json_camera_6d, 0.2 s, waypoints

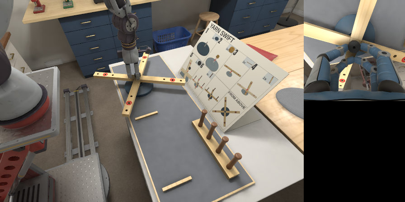R -89 -128 801, 4 66 75, 16 74 -66, 24, tips 18 -20 146, 18 20 146, -18 4 141, -18 -6 141. Base. Camera 608, -4 -66 -75
{"arm": {"position": [-0.089, -0.128, 0.801], "rotation": [0.987, -0.142, 0.075, 0.156, 0.737, -0.657], "gripper": 0.024, "thumb": [0.018, -0.020, 0.146], "index": [0.018, 0.020, 0.146], "middle": [-0.018, 0.004, 0.141], "ring": [-0.018, -0.006, 0.141]}, "base": [0.000, 0.000, 0.000]}

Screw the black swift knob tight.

{"arm": {"position": [-0.089, -0.131, 0.804], "rotation": [0.999, -0.012, -0.040, -0.018, 0.751, -0.660], "gripper": 0.009, "thumb": [0.019, 0.005, 0.135], "index": [0.017, -0.019, 0.125], "middle": [-0.018, -0.017, 0.128], "ring": [-0.018, 0.016, 0.128]}, "base": [0.000, 0.000, 0.000]}
